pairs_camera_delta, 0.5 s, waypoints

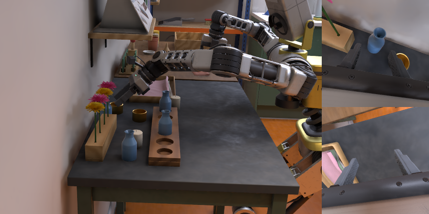R 224 -210 1936, -21 92 33, 98 20 5, 80. L -152 -26 1477, -75 64 13, -13 -33 93, 61. Base. Camera 1352, 3 -94 -33

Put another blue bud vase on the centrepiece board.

R: position x=+0 y=+0 z=+0 | L: position x=-47 y=+38 z=+9 rotation rx=+0.3 ry=+0.3 rz=+0.8
